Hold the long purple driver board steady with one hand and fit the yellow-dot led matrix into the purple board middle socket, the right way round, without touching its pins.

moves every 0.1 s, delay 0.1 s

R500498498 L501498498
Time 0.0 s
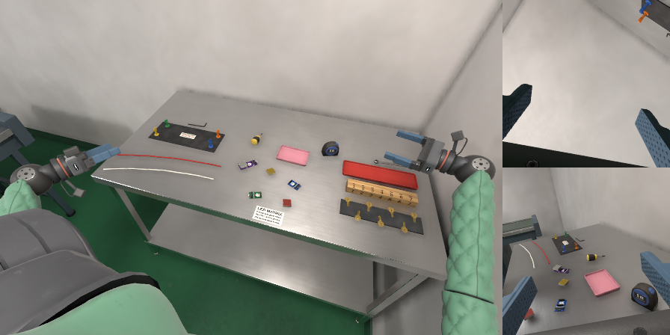C547 R614635400421507561561492579110e612667255 L392635395572507569436543563110e363656234

R496501500501499498500 L505501500501500501500
R490505503502498495500 L513504503502501504500
R481510506504497491500 L523509507503502507500
R474514509505495488500 L532513510505503509500
R468517511506493485500 L539516512506503511500
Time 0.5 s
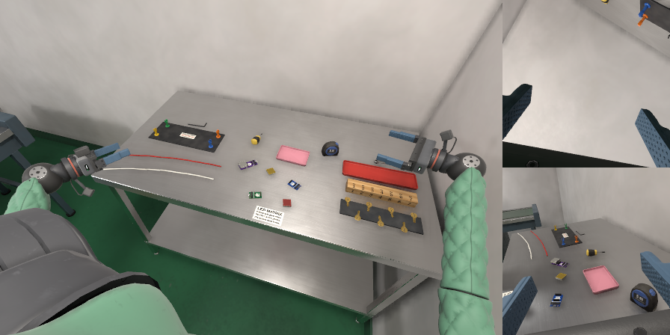C547 R605639404419514557555481582110e611666257 L402639398574511567434534567110e364658238

R466518512507491483500 L541517513506504512500
R463520512507490483500 L544518513506505513500
R464520512507490484500 L543518513507505512500
R463519512508489485500 L543518513507505512500
R463519512508488485500 L543518513507505512500
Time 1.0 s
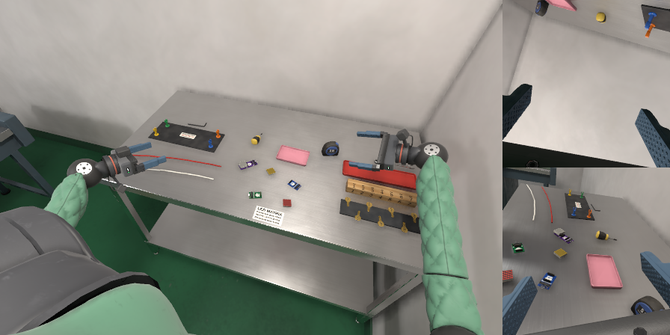C547 R586651411417532545529456585110e609663265 L425650406576520563435510575110e365660248

R462520511508487486500 L544518513507506512500
R464519512507486487500 L543518513506506511500
R464519512507486488500 L542518513506506511500
R463518512508485488500 L543519513507506512500
R463519511508484489500 L543518513507507511500
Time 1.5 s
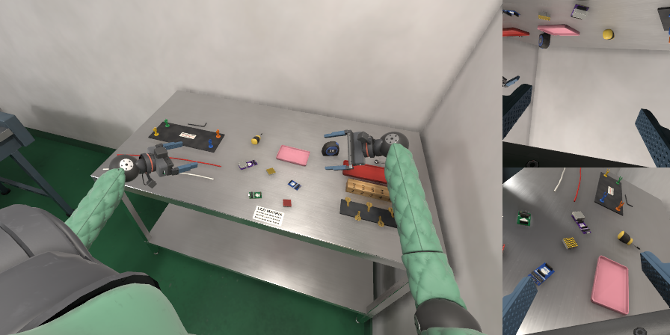C547 R567662417416546530498442581110e605658275 L446660414577528557443489582110e366662260

R464518511508484490500 L543517512507507510500
R464518511507484491500 L543517513507507510500
R464518511507483492500 L543517513507507511500
R467516510506484494500 L539516512506507510500
R472514508505486495500 L535514510506507508500
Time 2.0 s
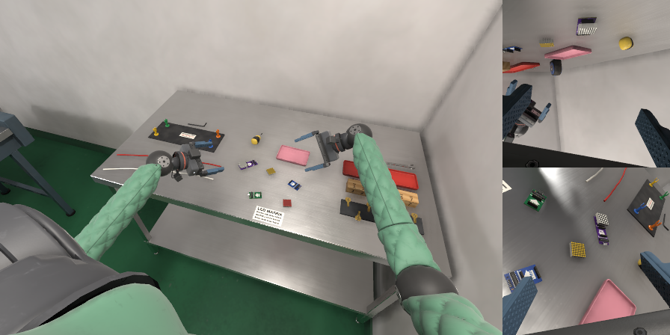C547 R547673424418556511464434566110e597649289 L470671421578536551459468585110e372664277

R479509506505490496500 L527511507505505506500
R484506504504492497500 L521507505503504505500
R490503501502495498500 L513503502502503503500
hold
L501499498
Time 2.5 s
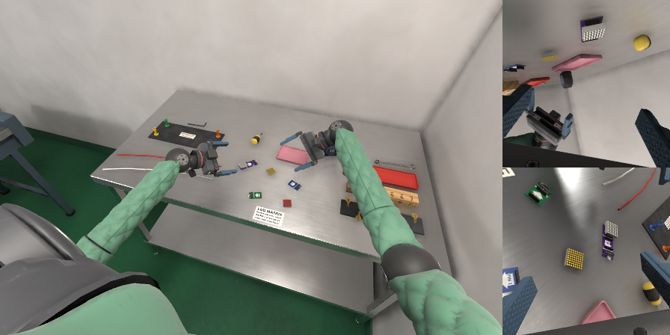C547 R537678427420560502450433555110e590642298 L481676425579539547469459586110e377665288

R501498498
hold
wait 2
R501497498 L501497498
hold
hold
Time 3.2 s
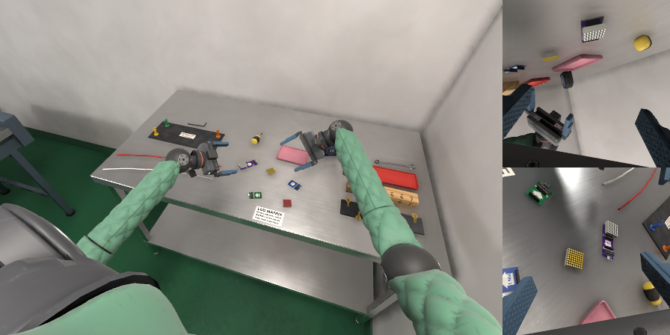C547 R537678427420560502450433555110e590642298 L481676425579540547469459586110e377665288

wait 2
R500497498 L500497498
Re498496508 Le502504506
Re498498508 Le502506507
Re497500508 Le502508508
Re497501508 Le501508508
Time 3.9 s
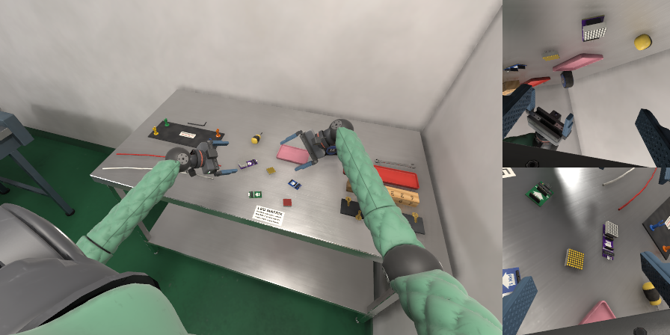C547 R537676427420561502450433555110e591643298 L481674425579540547469459586110e377665288

Re498503508 Le501510508
Re498505508 Le501511509
Re498506508 Le500512509
Re499507508 Le500513510
Re499508509 Le500514510
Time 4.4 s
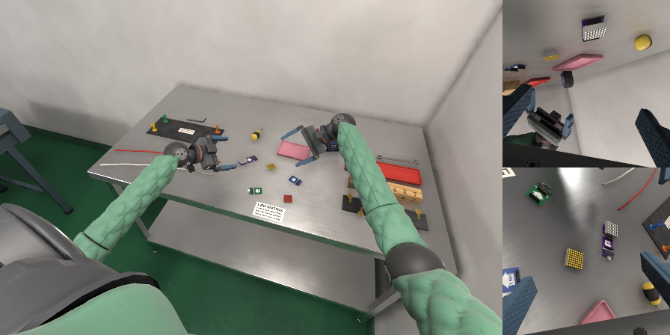C547 R537669427420561502450433555110e592642299 L481667425579540547469459586110e375664290

Re498509509 Le500515511
Re499510509 Le500516511
R500497499e499510509 Le500517511
Re499510509 Le500516512
Re499510509 Le500516512
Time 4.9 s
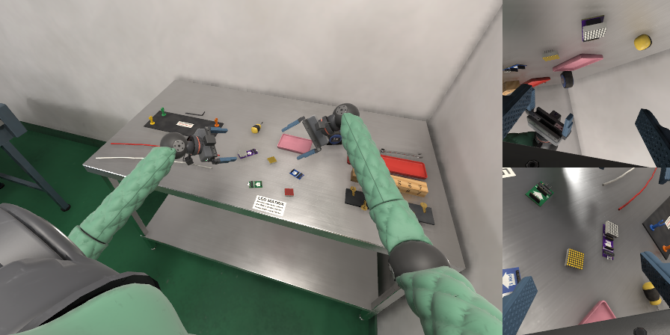C547 R537658427420561502450433555110e594640300 L481657425579540547469459586110e373662293

Re499510509 Le500516512
Re499510509 Le500516512
Re499511509 Le500516512
Re498511509 Le500516512
Re498510509 Le501516512
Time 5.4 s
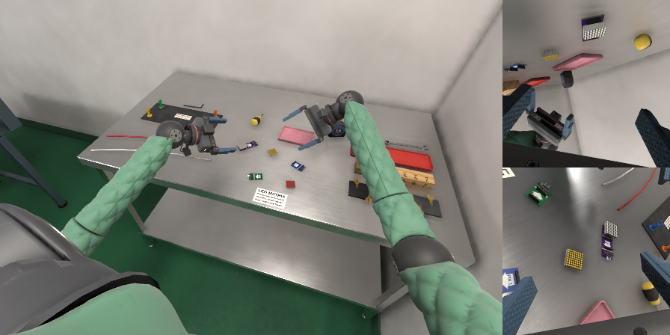C547 R537648427420561502450433555110e595637301 L481646425579540547469459586110e372659296

Re499510509 Le501516513
Re499510509 Le500516513
Re499510509 Le500515513
Re499510509 Le501516513
Re498509509 Le501515513
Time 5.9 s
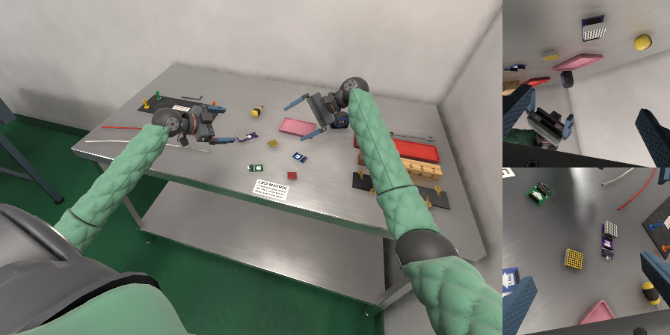C547 R537635427420561502450433555110e597634304 L481634425579540547469459586110e370656302

Re498509509 Le501515513
R500499498e498509509 Le501515513
Re498509509 Le501514513
Re498508508 Le501513512
Re498505508 Le501510511
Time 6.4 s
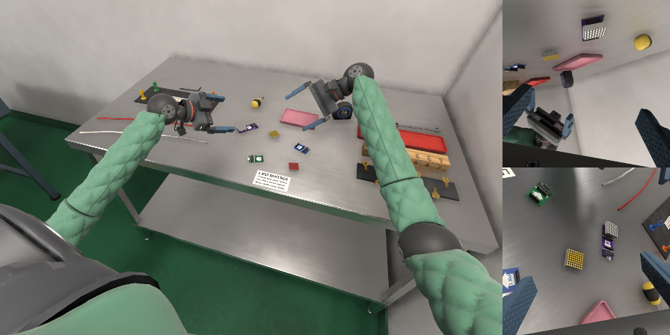C547 R537624427420560502450433555110e597630306 L481623425579540547469459586110e369653307

Re498503507 Le501508509
Re497502507 Le502507508
Re497501506 Le502506507
L501499499
Re497499505 Le503504505
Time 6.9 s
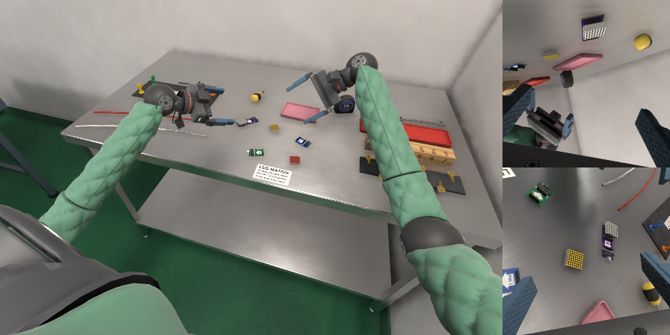C547 R537619427420561502450433555110e598628307 L481617425579540547469459586110e369650309

L500499498
hold
hold
hold
R500500499504496498500 L501499500504502504500
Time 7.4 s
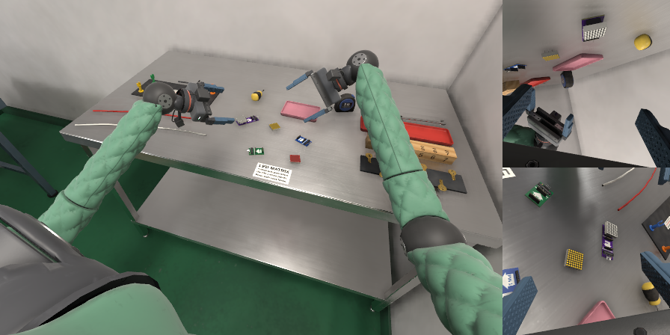C547 R537618427420560502450433555110e598627308 L481616425579540547469459586110e369650310

R499500499509493496493 L501499501508505508494
R497500499513489494500 L501499501513508511500
R496501499516486492488 L502501501516510514489
R496501499518483490500 L502500502518512516500
R497501499519481490483 L502500502519514517495
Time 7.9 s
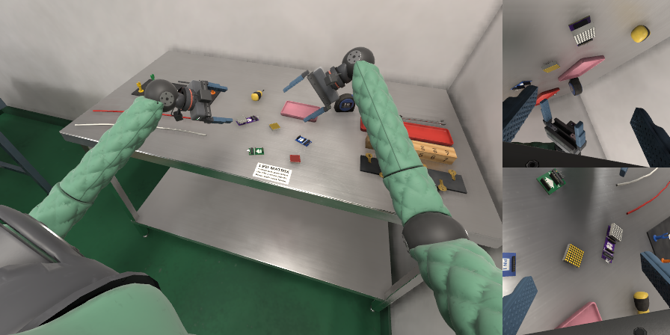C547 R536619427427568501435430529110e599623310 L482617426577545546490437577099e363641315

R497501499518481490500 L502501502519514516500
R496501499518480490494 L502500502519514516495
R496501499517479490500 L502499502519515516500
R497501499516479490494 L502500502519516516496
R497500499515478490500 L502501502518516516500
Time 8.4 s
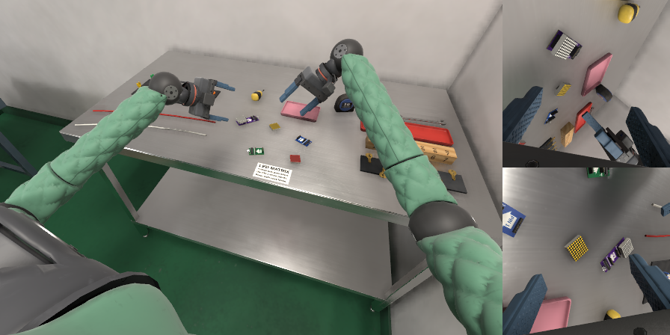C547 R534620427439579501422440483088e601618312 L483618428574551543527418551089e357630321

R496501499514477490495 L502500503518516516495
R496500499513477490500 L502500503518517516500
R497501499513477490495 L502500502518518516495
R497500499512476490500 L502500501517518515500
R497500499511475490495 L502499502517518515495
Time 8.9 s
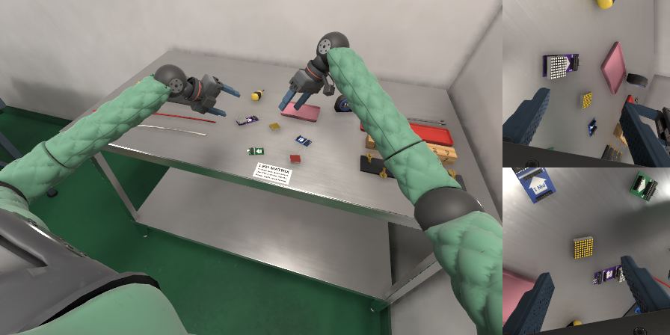C547 R532622428455589501430465437072e602611315 L484619430571559539562422508075e353618328

R497501499510476490500 L501500502517518514500
R497501499509476490494 L502500502516519514496
R497501499508474490500 L502500502516520514500
R498500500507474491495 L502499502516520513495
R497501499506474490500e492480511 L502500502517520513500
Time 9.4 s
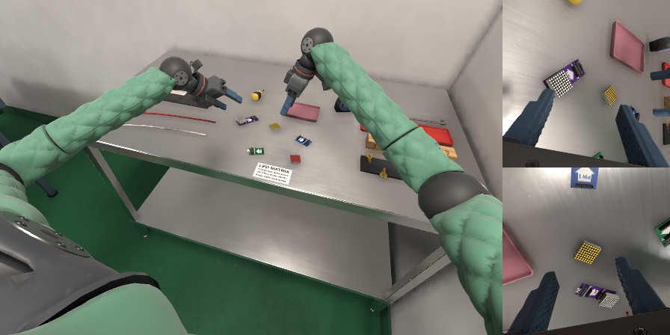C547 R530623428473596500465490407061e602603319 L485620432566567534574446461066e353609335

R497501499505474490497 L501500502516520514495
R494504499504474491500 L501500502515521513500
R491508500503474491500 L502499502515521512496
R488515500503476491500 L502499502514520511500
R487518501502479492500 L501499502511517510500
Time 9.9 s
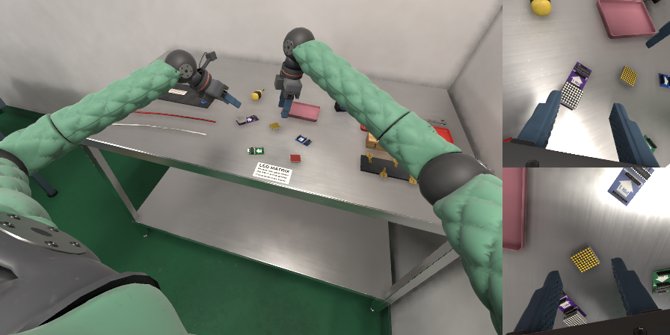C547 R526627429492600500518501402053e598593324 L486621434561573529557484420052e356605341

R489518500501484494500 L501499501509513508500
R493513500500489496500 L501499500506510505500
R497506498500494498500 L501498499503506503500
R499500498
L500498498
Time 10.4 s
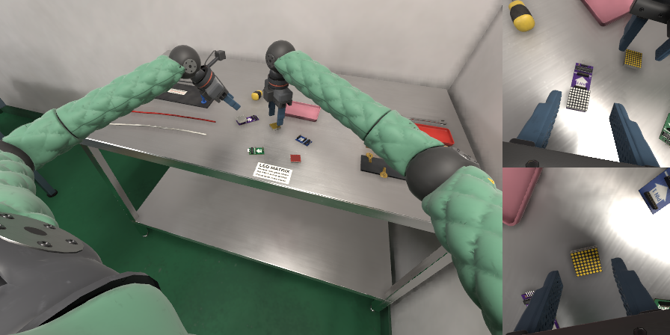C547 R522634429501600499540499408053e594593325 L487621435559576526541499409052e358604343

hold
hold
hold
R500504498
R500511498
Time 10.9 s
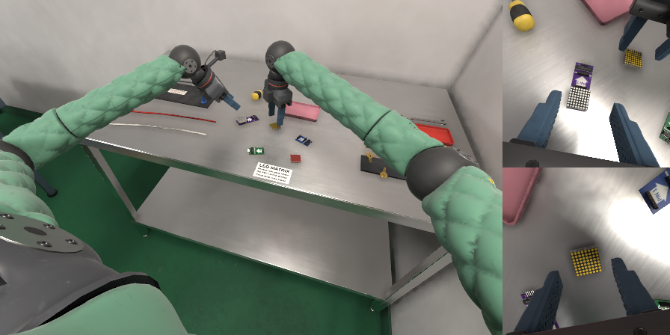C547 R522635429500600500539500408053e594593325 L486621435559577526541499409052e358604343

R501514498
R501514498501500501500
R501511498
R500507499
R500503499
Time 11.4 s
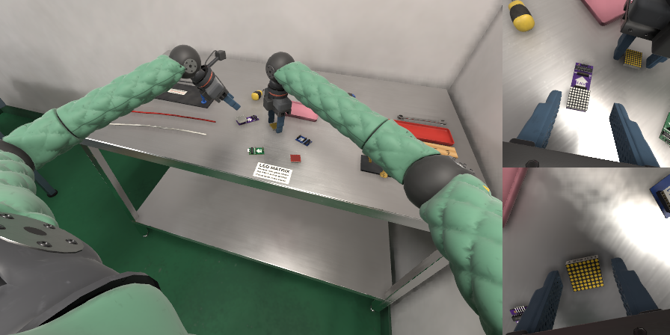C547 R522643429500600500539501408053e593597324 L486621435559577526541499409052e357604343

hold
hold
R500498498500500500460
R500498498500500500460
R500498499500500500460
R501498499500500500464
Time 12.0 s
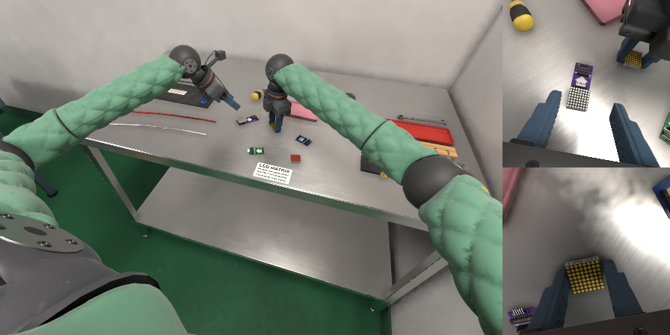C547 R522643429500600500539500408031e593598324 L487621435559577526541499409052e358604343

hold
R500498498
hold
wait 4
R499488499 L501501500501500500500
R497477501 L502505502
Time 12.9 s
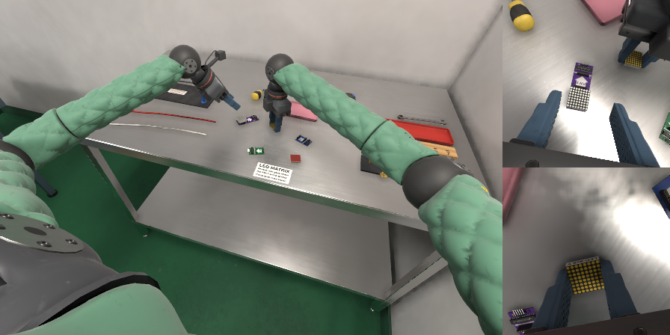C547 R522643429500600500539500408031e593597324 L487621435559576526541500409052e358604343

R490466504e483478511 L503509501
R482463509 L502511501
R470474516 L501513500
R459489521 L501515500
R459502520 L501514500
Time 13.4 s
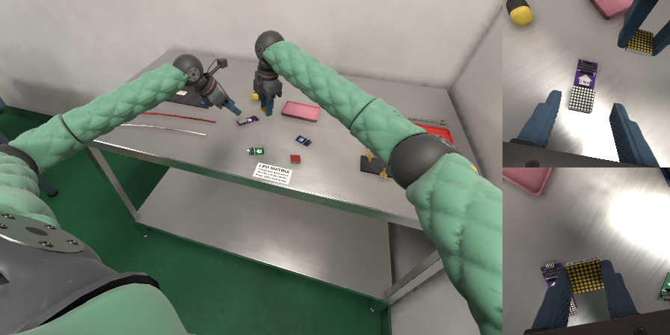C547 R511629435499600500539500408031e584588329 L487628436559576527541500409052e358607343

R468511516501499500500 L500512499
R481516509 L501508498
R493516503 L502505498
R499510500
hold
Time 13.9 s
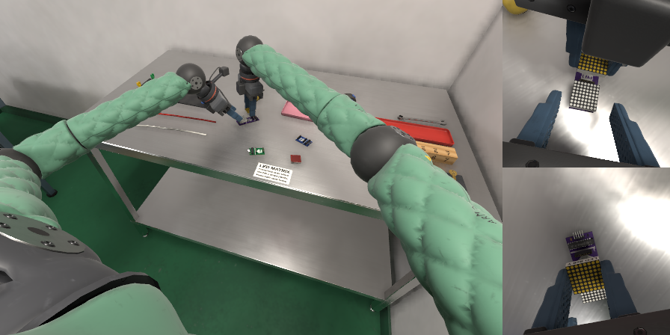C547 R499636442499600500540500408031e565585332 L488635436559576527541500409052e360609341

L499498499
hold
R500499498 L500499499
R500501498 L503504500
R500502498 L505509501
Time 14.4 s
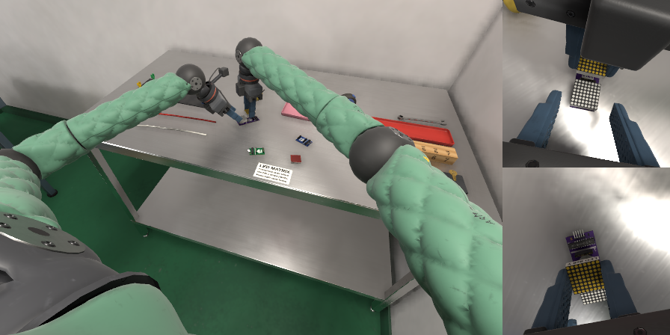C547 R499637442500600500540500408031e565586332 L488636437559576527541500409052e360610342

R500503498500499500500 L506512502500500501500
R500503498 L506513501
R500503498 L504510500
R500501497 L501507499
R500499497
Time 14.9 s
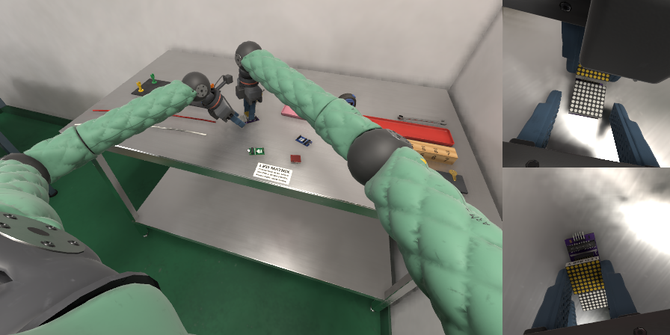C547 R499640441500600500541500409031e564587331 L490642438558577527541500409052e363614342

hold
L500499499500499500460
L500499499500499500460
L500499499501500500460
L501499499501500500460
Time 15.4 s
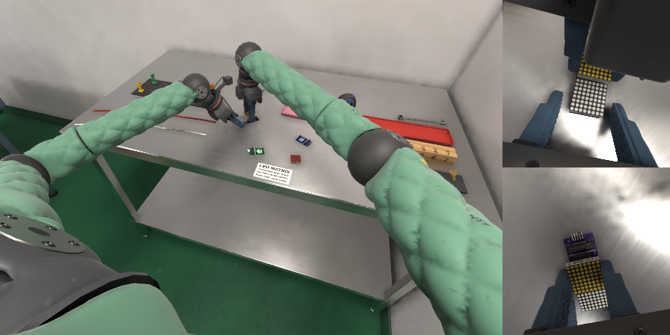C547 R499640442500600500541500409031e564587332 L490643438558577527542500409031e362614342

L500499500500500500468
hold
hold
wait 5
R500499498500499500500
hold
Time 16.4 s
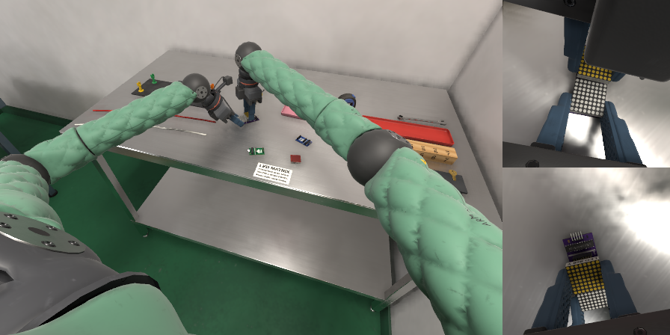C547 R499640442500600500542500409031e564587332 L490643438558577527542500409031e362614342

hold
R501498499
R501499499
R501500498
R500501498
R500502498
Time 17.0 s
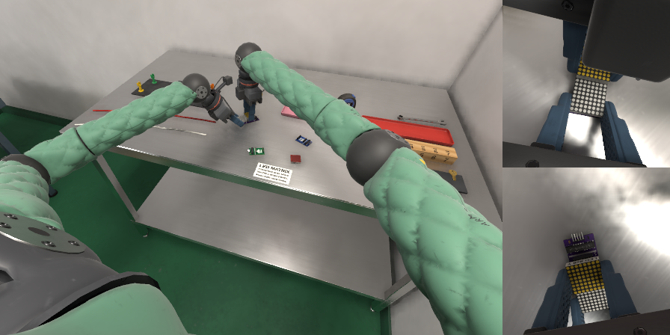C547 R499640442500600500542500409031e564588332 L490643438558577527542500409031e362614342

R500504498
R500506498
R500508498
R500510498
R500510498
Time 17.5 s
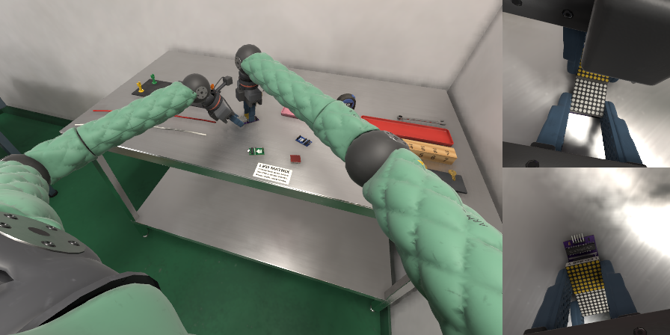C547 R499641442500600500542500409031e563588332 L490643438558577527542500409031e362614342

R500510498 L501499499
R500509498
R500508497
R500505497
R500501497
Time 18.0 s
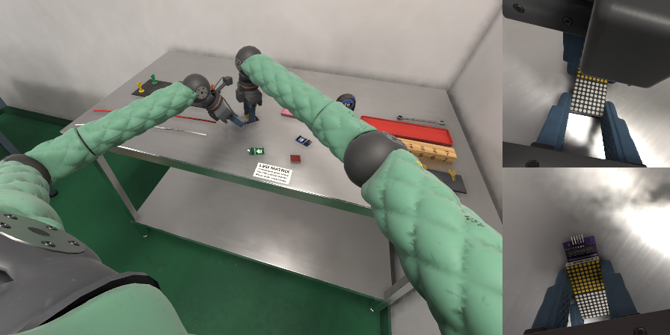C547 R499642443500600500542500409031e562588332 L490643439558577527542500409031e363614343

R500499497
R500496497
hold
hold
hold
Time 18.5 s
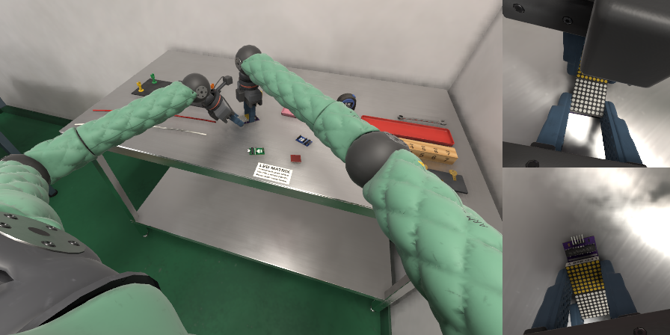C547 R499642442500600500542500409031e563589331 L490642438559577527541500409031e362614342

R500497497
R499498498500500501520 L500499499500500501519
hold
hold
R501498498
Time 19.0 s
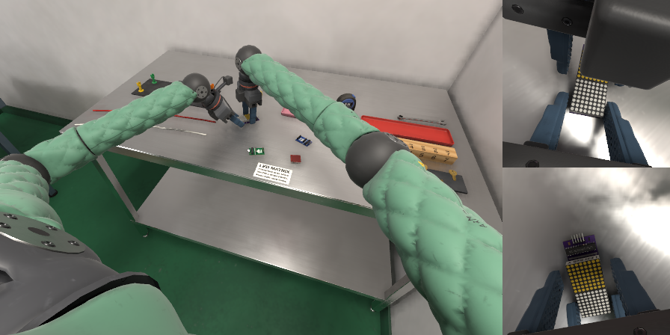C547 R499642442499600500542500409051e563589331 L490643438558577527541500409049e363614342

R501497498 L500498498
R502491498 L497492496
R503484499e490486504 L493483494
R506475501 L485473492
R508469502 L479468489
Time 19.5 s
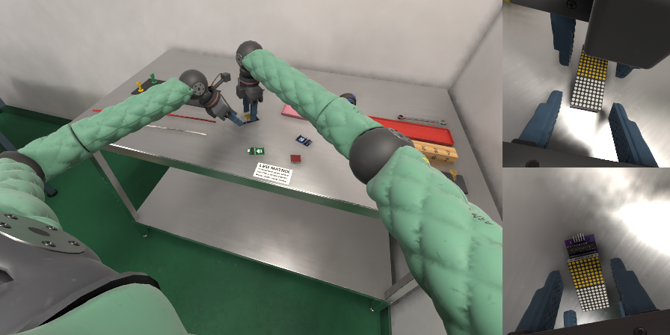C547 R500638442499600500542500409051e565586331 L488638436558577527542500409050e361611341

R509468502 L476467488
R510468502 L476469487
R509474502 L479475489
R508479502 L484480492
R505488500 L491489495
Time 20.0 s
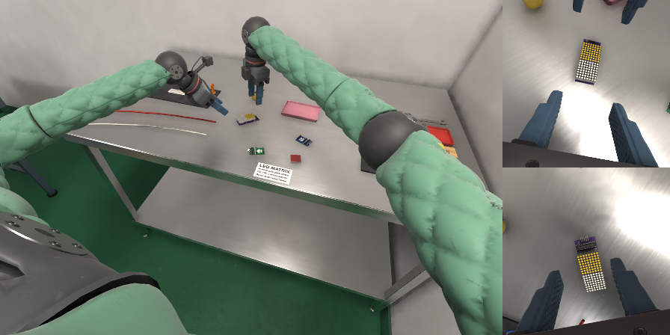C547 R505622445499600500542500409051e568577334 L475622431558577527542500409050e347593336

hold
hold
L501498499
hold
hold
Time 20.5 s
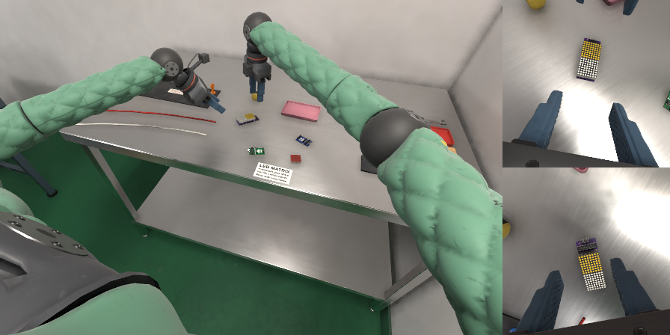C547 R505621444499600500542500409051e568577333 L475621430558577527541500409050e346591335

L500498498
L500498498
L500498498
R500498499
hold
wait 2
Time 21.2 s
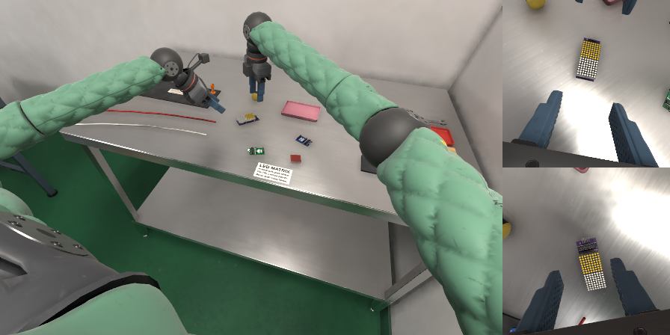C547 R505621445499600500542500409051e568577333 L474621430558577527541500409050e346591335

hold
hold
hold
hold
hold
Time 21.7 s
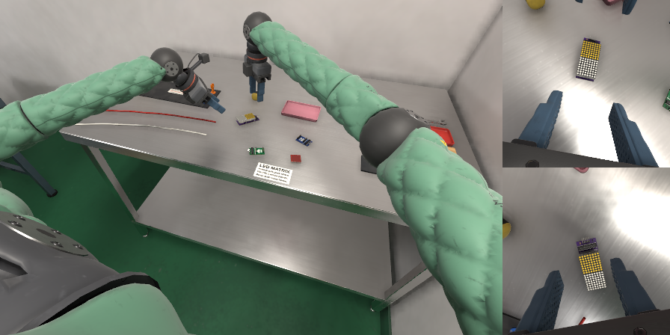C547 R505621445499600500542500409051e568577333 L474621430558577527541500409050e346591335

hold
hold
